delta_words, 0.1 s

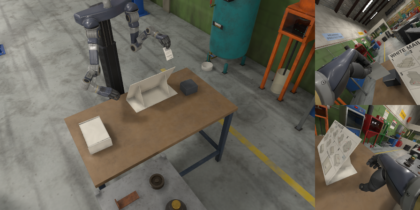R -377 1194 1352, 41 88 24, 89 -32 -33, 70, tips 15 5 124, 21 89 125, 4 89 125, -12 90 122, -27 90 109. L 40 1049 1794, 44 75 -48, -51 66 55, 0, tips 15 -41 124, 21 -52 125, 4 -53 126, -12 -49 121, -28 -49 110. Base. Camera 2186, -3 69 72, 100 4 0

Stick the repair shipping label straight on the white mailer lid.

R right 1 away 1 open 1t500500500i500500500m500500500r500500500l500501500 L right 1 down 1t500492497i499506497m500503499l500500500 B499496500
